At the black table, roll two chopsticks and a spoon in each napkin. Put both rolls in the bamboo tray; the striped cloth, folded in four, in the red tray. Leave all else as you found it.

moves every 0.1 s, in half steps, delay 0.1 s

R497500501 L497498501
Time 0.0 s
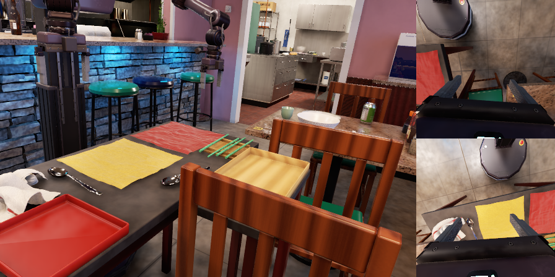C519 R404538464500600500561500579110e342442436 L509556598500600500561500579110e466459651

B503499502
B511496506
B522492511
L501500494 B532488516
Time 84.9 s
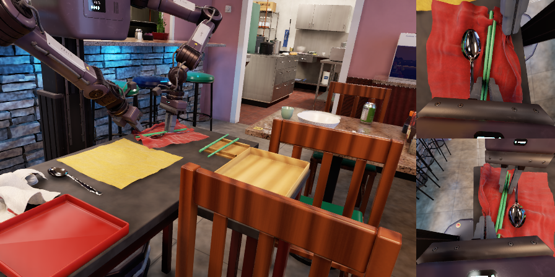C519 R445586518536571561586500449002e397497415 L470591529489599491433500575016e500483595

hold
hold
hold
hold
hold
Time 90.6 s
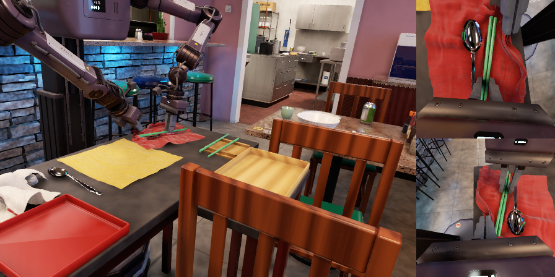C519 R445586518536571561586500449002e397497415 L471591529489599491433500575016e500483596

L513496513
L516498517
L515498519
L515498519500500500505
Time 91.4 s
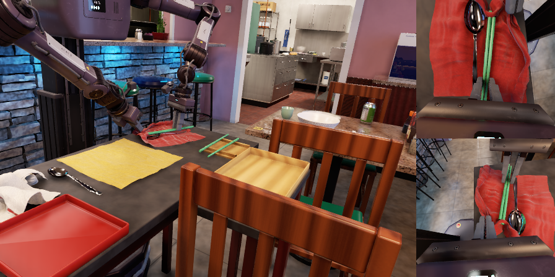C519 R445586518536571561586500449002e397497415 L478590535489599490433500574015e498480603

L516498517
L518498518
L518498518
L517498515
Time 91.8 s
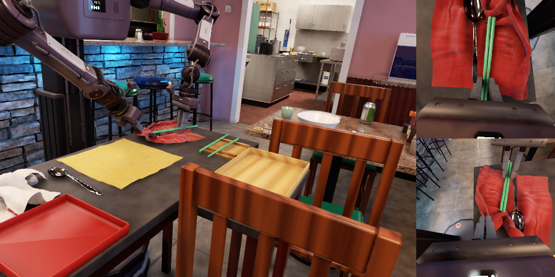C519 R445586518536571561586500449002e397497415 L482589539489599490433500574015e497479607

L517498515
L512498512
L507498508
L503498504
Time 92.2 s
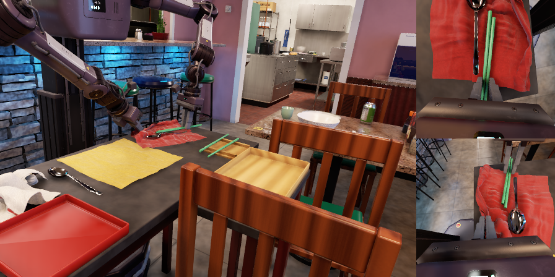C519 R445587518536571561586500449002e397497415 L486589542489599490433500574015e495477610

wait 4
L497500501
hold
hold
hold
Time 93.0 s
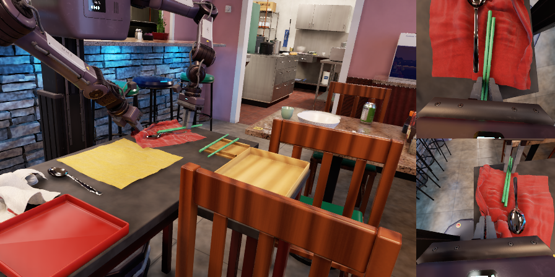C519 R445586518536571561586500449002e397497415 L486589543489599490433500574015e495477610

hold
hold
R497500501500500500516
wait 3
R498498499
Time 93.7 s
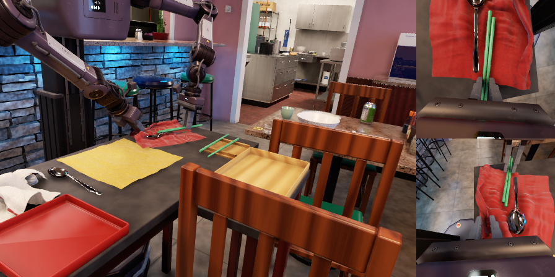C519 R445586518535571561586500449018e397497415 L486589543489599490433500574015e495477611

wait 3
R498494499500500500517 L498494499
R497486496 L498490499
R492468489497500501500e498474486 L498478499
R486454479494500504500e495460479 L499466497
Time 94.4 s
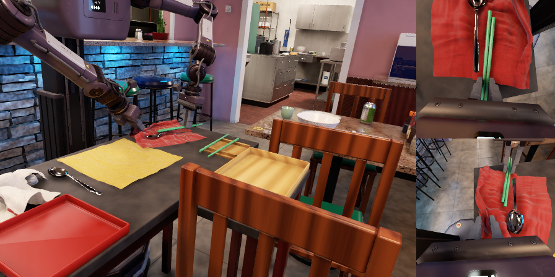C519 R445584517535571561586501449018e397496415 L486588543489599490433500574015e495477611

R483454463488500507500e492448476 L505456489501496498500
R479458447481500511500e491442478 L511452483501492498500
R476462435475500514500e494440481 L517454470500490500500
R476466430474502516500 L520462461502486501500
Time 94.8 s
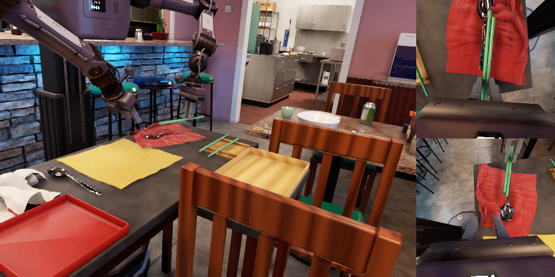C519 R441574508530580552586500449035e395486410 L488579540490599490430501571015e495474612

R478476431477508515500 L514472453503486499500
R479486429479514516500 L505480449501488498500
R481492430483520516500 L493486445500490500500
R483496431486526515500 L485494444500490500500e521502444
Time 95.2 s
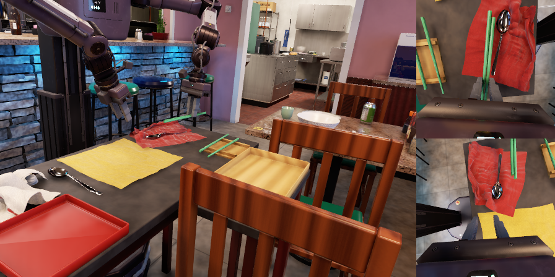C519 R437570493523590536582502442035e391475406 L491573529491599490423500564015e499473604

R483500431488528516500 L482498442498490499500
R483500431488526516500 L480498441498492499500
R483500431486526515500 L480498441500492500500
R482500433486528515500e489482499 L480498441500492500500
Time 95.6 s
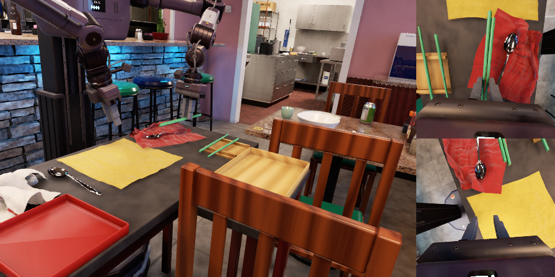C519 R433569477518596522568504426035e385471404 L487573516492599489419500559015e503474592

R482500433486528515500e491480496 L480498441500492500500
R483498431488528516500e490480497 L480498441500492500500
R482498433488526516500 L479500443498494499500
R482498433486526515500 L477502442498494499500
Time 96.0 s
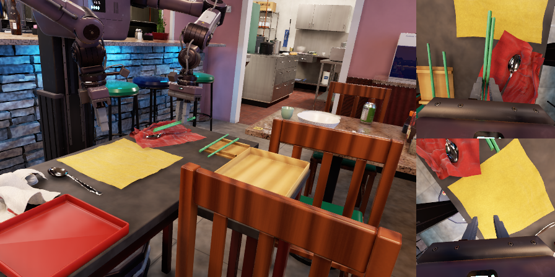C519 R429569462510599510550504413035e381466404 L483573503493599489415500553015e504476579

R485500437488528514500 L474502445
R487502440490530511500 L470504447500498500500
R491506446494530508500 L467506450
R495508451496532503500 L467508450
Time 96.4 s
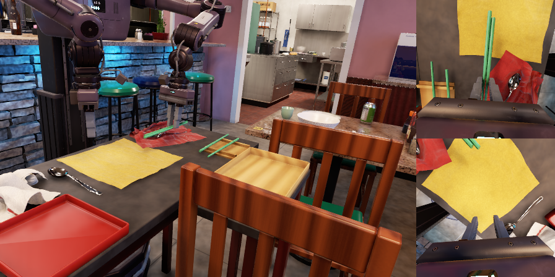C519 R426570446501600501526501404035e377465403 L476574489493599489414500551015e503480562

R498510454497534501500 L467508450
R498512454500534500500 L465508449
R500512455500532500500 L464508451
R500510455500532500500 L466508452
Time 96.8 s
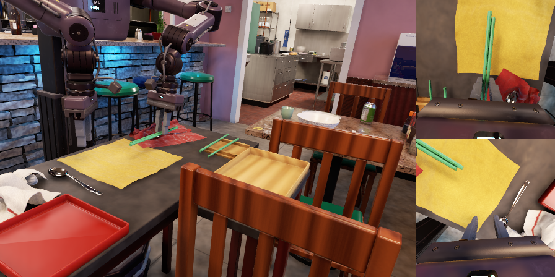C519 R426573437500600501504500400035e372466403 L469576478493599489414500551015e500482553

R500510455500534500500 L467508450
R499510457498534499500 L465508449
R499510457498534499500 L464506451
R499510457500532500500e496498500 L468506453
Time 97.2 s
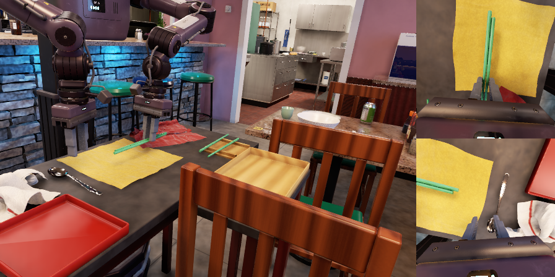C519 R426575426501600500478500402035e367467403 L462578467493599489414500551015e494485541

R500510460500530500500 L473506460
R502508465498528499500 L478504471
R500504478498518499500 L486502484
R500500491500508500500 L493500492
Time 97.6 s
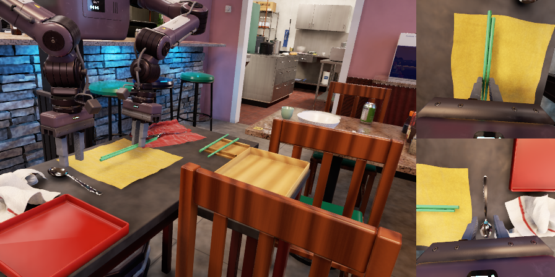C519 R426578417501600500457500410035e365467403 L456580458493599489414500551015e487486532

R498500499
hold
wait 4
R500498504 L500498504
R502496505
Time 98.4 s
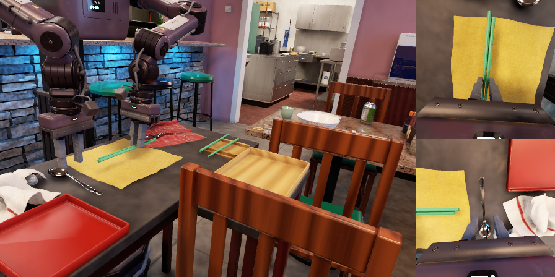C519 R426578417501600500455500411035e365467404 L456580457493599489414500551015e486486530

L500498504
R500498504
hold
hold
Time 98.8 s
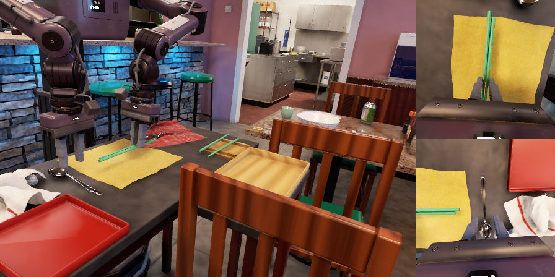C519 R426578417501600500455500410035e365467404 L456580458493599489414500551015e487486531

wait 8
R499500502500502500500
R499502502 L500502504
R500510504 L500510504
R500518504499502502500 L499516502
R500524504499504502500 L499520502
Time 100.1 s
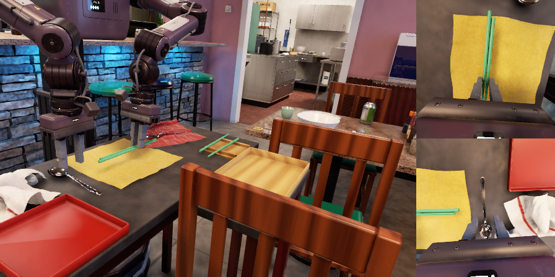C519 R426579417501600500455501411035e366467403 L456581458493599489414500551015e486487531

R500528504500506500500 L500524504498498499500
R499528506 L500526504
R500526504498502499500 L500524504
R500524504 L499520502499500502500
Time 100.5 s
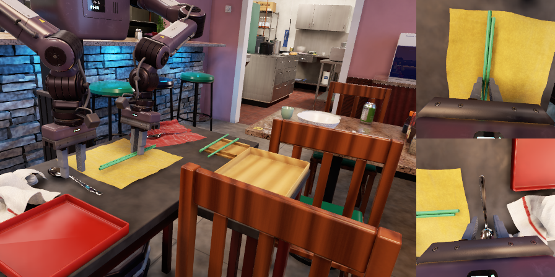C519 R426586418500600500452500412035e370470403 L456586458494599488414501550015e485489531

R499520502 L499518502
R499512502 L499512502
Re504510502
R499500502
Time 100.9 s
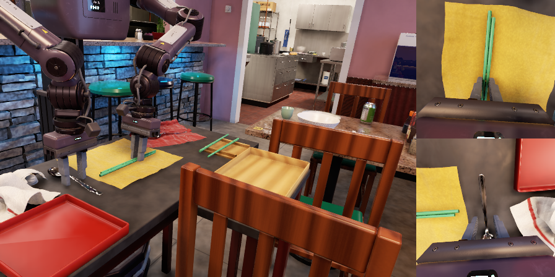C519 R426590418500600500451500413035e372472404 L456591458493599488414500550015e484491530

R499500502500502500500
hold
hold
R499498502500500500496 L501498503500500500510
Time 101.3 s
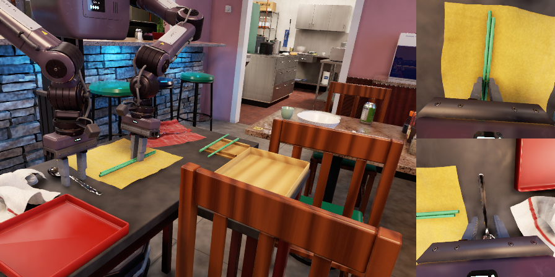C519 R426591418500600500451500413035e371473404 L456591458493599488414500550015e484491530

L500498504500500500506
L498498504
hold
hold
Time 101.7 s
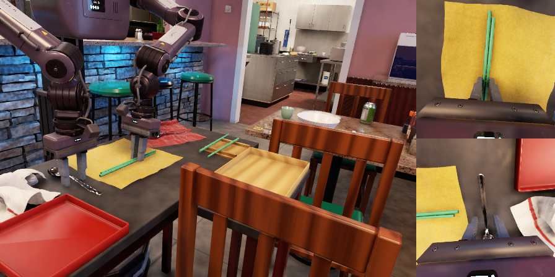C519 R426591418500600500451500413035e371473404 L456591458493599488414500550018e484491530

R501498503500500500496
hold
R498498504500500500496
hold
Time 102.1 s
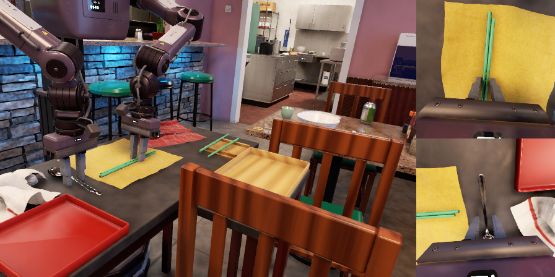C519 R426591418500600500451500413027e371473404 L456591458493599488414500550021e484491530

R499498502498500499496
hold
R499498502500500500496
hold
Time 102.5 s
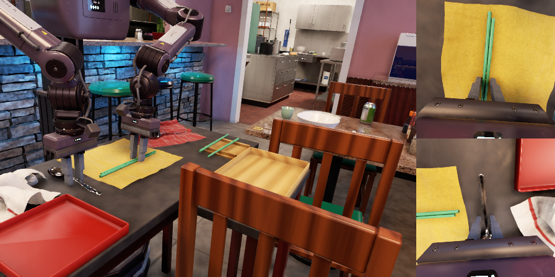C519 R426591418500600500451500413019e371473404 L456591458493599488414500550021e484491530

R499498502500500500496
hold
R498498504500500500497
hold
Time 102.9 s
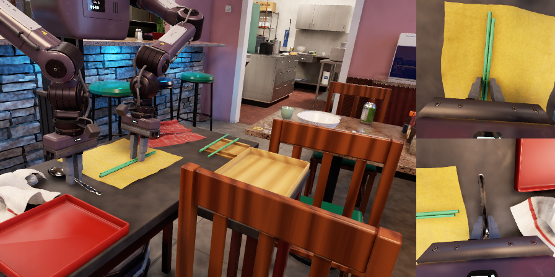C519 R426591418500600500451500413011e371473404 L456591458493599488414500550021e484491530

R499498502500500500497
hold
hold
hold
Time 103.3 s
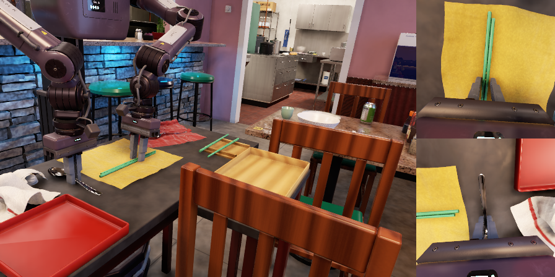C519 R426591418500600500451500413006e371473404 L456591458493599488414500550021e484491530

hold
R500492504 L499496502
R500486504500498500500 L499492502
R499472502500496500500 L500482504
R499456502498492499500 L501472507
R500446504498486499500 L502462510
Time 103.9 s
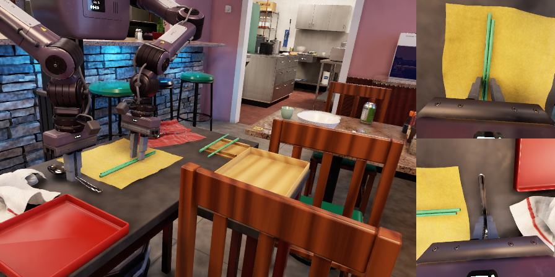C519 R426588418500600500452500412006e370471404 L456589458493599488414500550021e485491531

R501448507499478502500 L504458515
R506462510499472502500 L505458521
R513478515500470500500 L505466529497500501500
R515490519500468500500 L504474538
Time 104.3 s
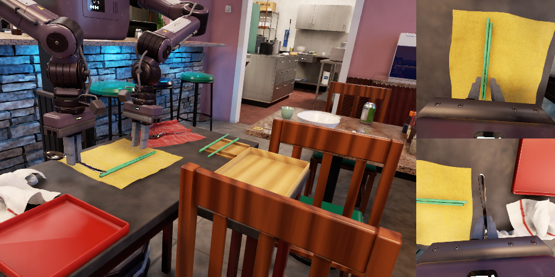C519 R427578419500600499466499406006e367468403 L457580461493599488414500550021e489486534

R515494519500468500500 L502482546496500503500
R515496519500468500500 L502486550496500503500
R516496521500468500500 L504488551496500503500
R516496521500466500500 L501490552496500503500
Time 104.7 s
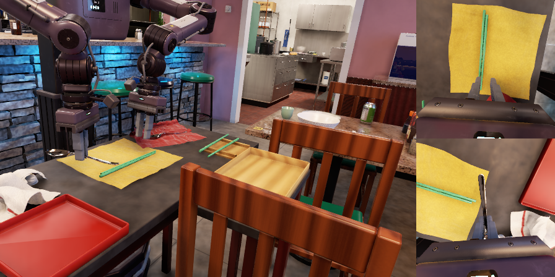C519 R431576422500600500490500400006e370468403 L458576470492599485414500550021e495485543

R516496521500466500500 L501490552496500503500
R516496521500468500500 L502488550496500503500
R514496521500468500500 L504488551495500502500
R515496519500468500500 L503488553
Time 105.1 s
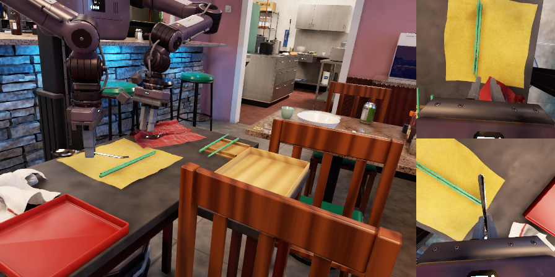C519 R434576427500600500516500401006e376468403 L459574480490598482414500550021e500484555

R516496521500468500500e530494502 L501488552496500503500
R517498524500468500500e538494505 L501490552496500504500
R520498528500468500500 L501492552494500504500
R520502532500468500500 L499494551494502504500
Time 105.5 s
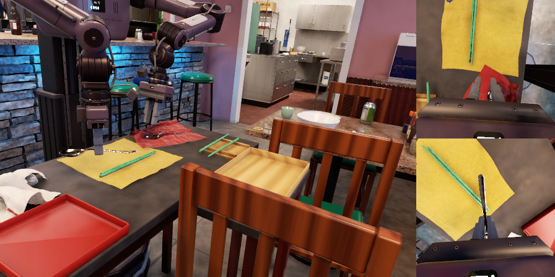C519 R438575431500600500540500408006e382467404 L459571492488597479414500550021e503483569

R521504535500468500500 L497496552491502505500
R522502537500468500500 L493498550488500505500
R523502538500468500500 L491500549488500507500
R522502537498466499500 L491500549487500509500
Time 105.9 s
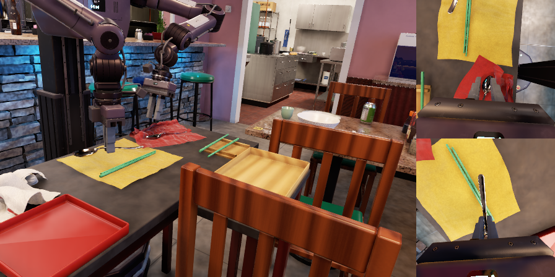C519 R443576438500600500562500421006e390467405 L459570502484595472414501551021e502482585

R522504537498466499500 L491500549487500509500
R522506537500470500500 L489500548488500507500
R523510536500472500500 L490500547488500507500
R521516535500478500500 L492500538488500507500
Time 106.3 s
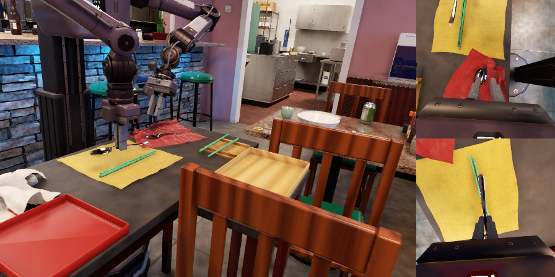C519 R449578446500600500579500439006e399468408 L457571513479590463414500551021e497481605

R516520530501486498500 L494500530491500505500
R511514519501492498500 L495498520495500502500
R503508508 L496498509
R501504503 L496500503499500502500
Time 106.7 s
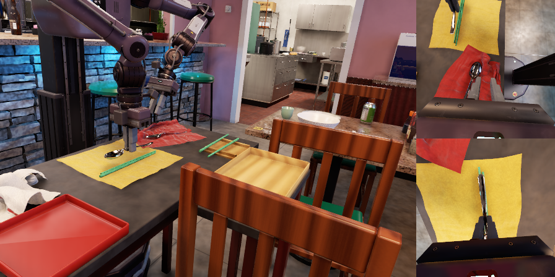C519 R453581452501600500586499450006e406471411 L456571520475587457414501551021e491479616

hold
hold
hold
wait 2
R496498498e505496503 L496500498
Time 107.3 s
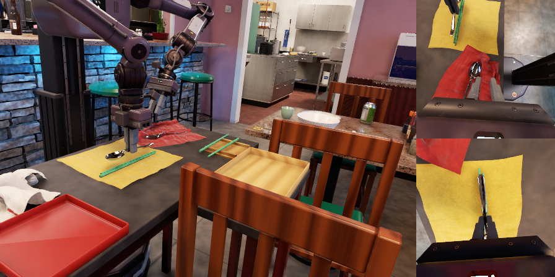C519 R453582453501600500586499450006e407471412 L456571520475586456414500551021e491479617

Re505496503
hold
R498498499
hold
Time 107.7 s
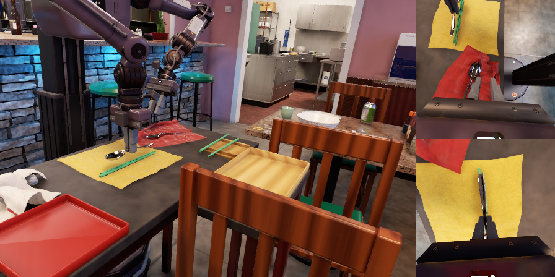C519 R453582452501600500586499450006e407470412 L456571520475586456414500551021e491479617

hold
R497500501
R497502501
R497506501
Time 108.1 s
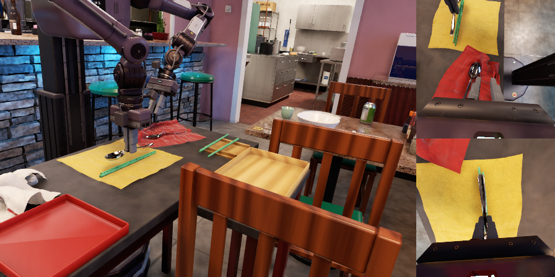C519 R453582452501600500586499450006e407470412 L456571520475586456414500551021e491479617

R498512499
R498518499499500502500
R496520500
R497516501
